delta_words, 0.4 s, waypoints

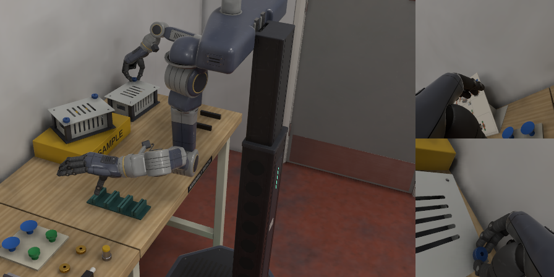R -277 1054 2130, 0 100 0, -99 0 -16, 17, tips 14 31 124, 24 62 125, 6 62 125, -10 40 63, -21 39 58. L -321 932 1234, -64 77 4, 77 64 -4, 96, tips 15 12 123, 21 -106 124, 4 -106 125, -13 -107 122, -28 -104 102. Base. Camera 2009, 2 54 84, 100 -4 0

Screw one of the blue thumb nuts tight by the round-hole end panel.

R near 1 cw 24 close 16t503518495i498492497m500490496r500500496l501501497 L right 0 B500500500
